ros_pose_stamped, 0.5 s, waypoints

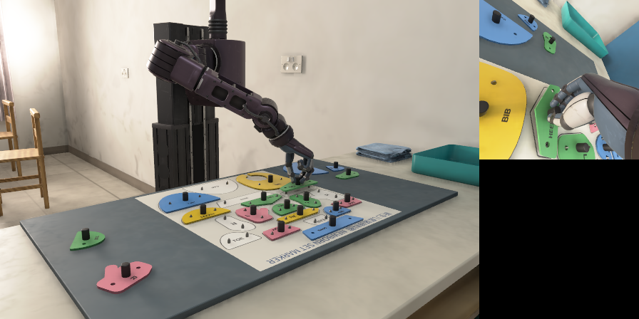R 490 -215 46, 0 0 -100, 64 77 0, 8, tips 13 28 105, 20 49 105, 5 47 106, -8 34 51, -18 34 46. Base. Camera 961 -1118 333, -58 79 -23, 81 59 0
pose: {position: {x: 0.4896, y: -0.2153, z: 0.0456}, orientation: {x: 0.340, y: 0.940, z: 0.000, w: 0.002}}
gripper: {position: 0.0077}
thumb: {thumb_x: 0.0129, thumb_y: 0.0278, thumb_z: 0.1050}
index: {index_x: 0.0202, index_y: 0.0487, index_z: 0.1051}
middle: {middle_x: 0.0047, middle_y: 0.0475, middle_z: 0.1056}
ring: {ring_x: -0.0083, ring_y: 0.0343, ring_z: 0.0508}
little: {little_x: -0.0184, little_y: 0.0340, little_z: 0.0462}
base: {forward: 0.0000, left: 0.0000, turn_left: 0.000}

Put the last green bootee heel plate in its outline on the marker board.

pose: {position: {x: 0.4898, y: -0.2147, z: 0.0380}, orientation: {x: 0.313, y: 0.950, z: -0.016, w: 0.006}}
gripper: {position: 0.0000}
thumb: {thumb_x: 0.0124, thumb_y: 0.0332, thumb_z: 0.1037}
index: {index_x: 0.0195, index_y: 0.0473, index_z: 0.1046}
middle: {middle_x: 0.0046, middle_y: 0.0434, middle_z: 0.1038}
ring: {ring_x: -0.0084, ring_y: 0.0345, ring_z: 0.0514}
little: {little_x: -0.0182, little_y: 0.0340, little_z: 0.0462}
base: {forward: 0.0001, left: 0.0003, turn_left: 0.000}
